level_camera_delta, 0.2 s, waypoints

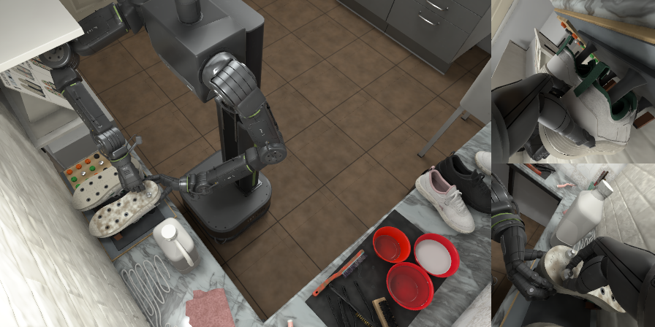R -359 1085 520, 4 100 6, 43 3 -90, 7, tips 9 25 105, 17 50 106, 5 38 58, -9 35 52, -19 35 47. L -345 1147 516, -76 -7 -65, 65 0 -76, 66, tips 13 7 104, 17 -69 106, 3 -73 105, -11 -75 102, -23 -72 92. Base. Camera 1271, 0 87 49, 100 0 0

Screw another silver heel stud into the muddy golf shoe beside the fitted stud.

R500500500500500500493t508514495i499487495m500500499l500500500 L499500500500500500485t498467502i500516498m501515497r500505500l500503501 B500500500
